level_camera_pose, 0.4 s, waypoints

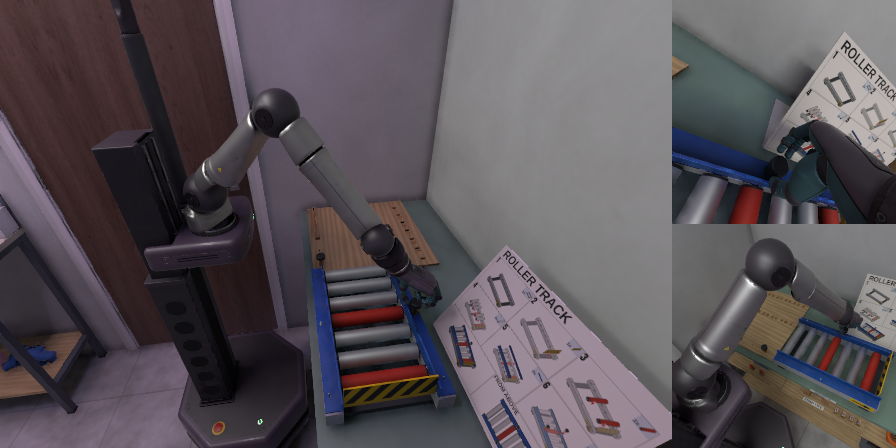R 193 636 594, -1 100 -1, 100 1 -7, 35, tips 15 22 124, 23 72 125, 6 71 125, -10 40 66, -21 39 59. Base. Camera 745, -2 55 84, 100 3 0
R548659398499600499600501493035t500500500i500500500m500500500r500500500l500500500 B500500500

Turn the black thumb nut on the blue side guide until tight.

R548659398499600500589500546028i500491500m500493500
